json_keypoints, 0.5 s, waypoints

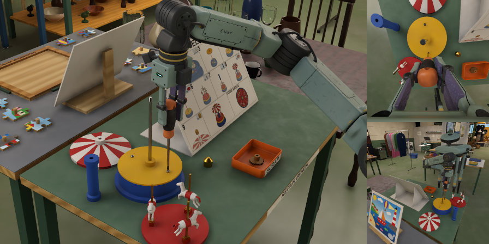R 670 279 227, 4 1 -100, 3 -100 -1, 31. Base. Camera -20 1034 835, 55 -65 -52, -74 -67 4
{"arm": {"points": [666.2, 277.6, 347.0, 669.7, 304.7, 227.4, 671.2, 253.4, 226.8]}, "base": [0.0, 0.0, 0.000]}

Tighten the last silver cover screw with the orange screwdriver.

{"arm": {"points": [669.1, 276.1, 347.3, 649.5, 289.2, 227.7, 688.7, 272.5, 227.1]}}
